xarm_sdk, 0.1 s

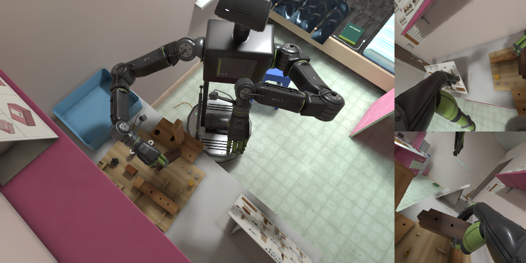R 511 -287 197, 21 35 -91, 45 79 41, 44, tips 15 17 124, 23 75 126, 7 75 125, -10 43 56, -22 41 51. L 427 -4 352, 0 0 -100, -100 0 0, 96, tips 15 12 123, 21 -106 124, 4 -106 125, -13 -107 122, -28 -104 102. Base. Camera 762 -107 1261, -36 -3 -93, -11 99 1
right.set_servo_cartesian([511.1, -286.7, 196.7, 155.9, 0.8, 150.0])
right.set_gripper_position(386)
right.move_thumb(14.9, 16.8, 124.3)
right.move_index(23.4, 75.4, 125.5)
right.move_middle(6.9, 75.4, 125.2)
right.move_ring(-10.4, 42.8, 55.8)
right.move_little(-21.7, 41.4, 50.7)
left.set_servo_cartesian([426.6, -3.9, 352.0, 179.9, 0.1, -90.0])
left.set_gripper_position(850)
left.move_thumb(15.1, 12.0, 123.1)
left.move_index(21.1, -105.7, 124.2)
left.move_middle(4.0, -106.2, 125.3)
left.move_ring(-12.5, -106.9, 121.6)
left.move_little(-28.1, -104.4, 102.2)
base.move(0.0, 0.0, 0.0)

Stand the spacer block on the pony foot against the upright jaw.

right.set_servo_cartesian([496.3, -292.5, 195.5, 155.7, 6.7, 157.0])
right.set_gripper_position(257)
right.move_thumb(18.9, 56.7, 111.3)
right.move_index(21.4, 55.5, 120.5)
right.move_middle(6.1, 55.5, 119.1)
right.move_ring(-10.6, 43.2, 55.6)
right.move_little(-21.0, 40.9, 51.2)
left.set_servo_cartesian([426.7, -3.8, 351.8, 179.9, 0.0, -90.0])
base.move(0.1, 0.1, 0.0)
